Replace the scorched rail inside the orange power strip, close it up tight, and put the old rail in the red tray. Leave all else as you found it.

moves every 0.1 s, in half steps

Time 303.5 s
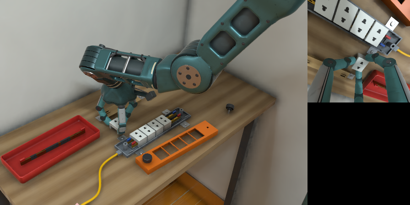C538 R482680454500600500426500432033t500482649i524514652m475515652e524604411

R500498500
R500496500
R500488500
R500480500
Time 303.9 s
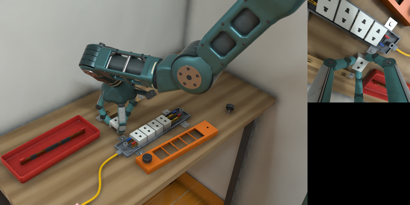C538 R482678454500600500426500432033t500482649i524514653m475515652e524604411

R500472500
R500468500
R516468504
R544472511m519490492
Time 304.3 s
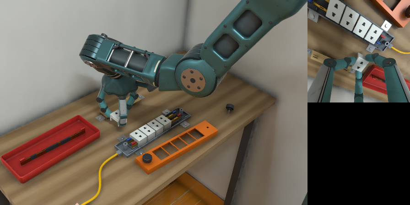C538 R484672454500600500426500432033t500482649i524514653m475515652e526605410

R575480518498500500500i481490491m519490492
R595484525497498503500i481490491m519490492
R608492526i481490491m519490492
R610498528499500502500m519490492
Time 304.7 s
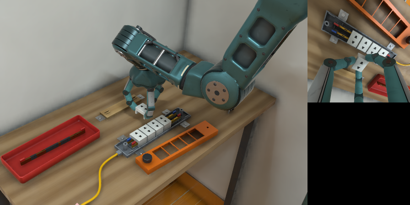C538 R503669459498600498427497432033t500482649i524514653m475515652e540610407

R599504524499500502500m519490492
R579508519i481490491m519490492
R557510514i481490491m519490492
R537508509500500500500i481490491m519491492
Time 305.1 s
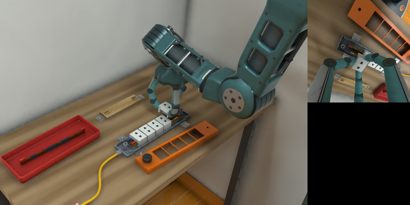C538 R518671463497600497427496432033t500482649i524514652m475515652e550613403

R524506506i481490491m519491492
R513504503i481490491m519491492
R507504502i481490491m519491492
Ri480490491m519491492
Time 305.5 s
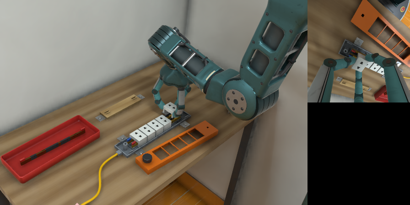C538 R521672464497600497427496432033t500482649i524514652m475515652e551613402

Ri480491491m519491492
Ri480491491m519491492
Ri480491491m519491492
R500504500i480491491m519491492
R500514500500502500500i480491491m519491492
R500524498i480491491m519491492
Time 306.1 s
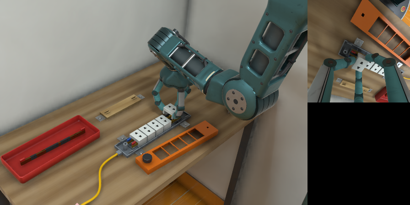C538 R521673464497600497427496432033t500482649i524514652m475515652e551613402

R500528498i480491491m519491492
R500528500i480491491m519491492
R500522500i480491491m519491492
R500514500i480491491m519491492
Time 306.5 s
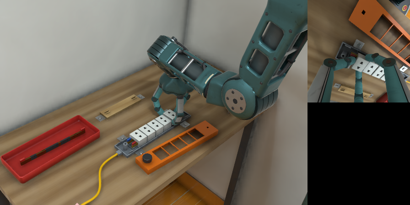C538 R521679464497600497427496432033t500482649i524514652m475515652e551613402

R500506500i480491491m519491492
Ri480491491m519491492
Ri480491491m519491492
Ri480491491m519492492
Rt500493500i504503500m495503500
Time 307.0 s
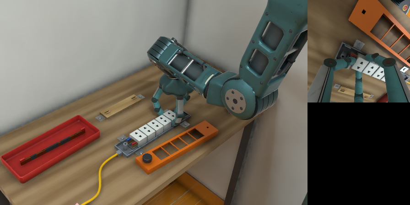C538 R521679464497600497427496432033t500482649i524514652m474515652e551613402

Rt500495499i504502499
Rt500495499m496502499
Rt500499500i504502499m495503499
Rt500499502i505503500m497502500
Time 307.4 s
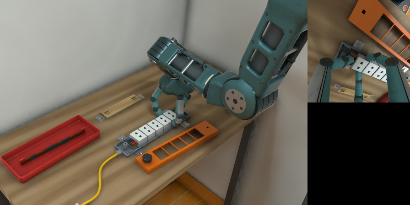C538 R521679464497600497427496432044t500477649i529517651m469518652e551613402

Rt500499503i504502501m498501501
Rt500498503
hold
hold
hold
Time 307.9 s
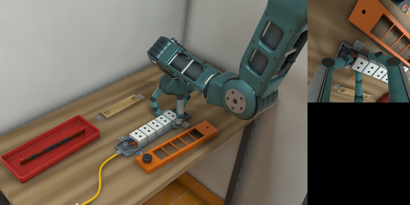C538 R521679464497600497427496432049t500475652i532518652m468519653e551613402

R500490500t500491500i498499500m503499500
R500478500t500488500i499500500m500500499
R500472500
R500474498t500493500i501501500m499501500
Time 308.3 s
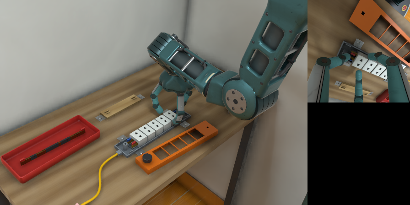C538 R521675464497600497427496432055t500465652i531518652m469518652e551613402

R486482487501500498500t500498500
R470490472503500495500
R460498465503500495500
R463506468503500497500
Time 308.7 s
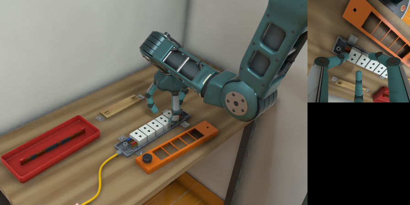C538 R516673459499600499426499432057t500463652i532518652m468519653e550613401

R476516479501500498500
R492524492
R498526500
R500530500
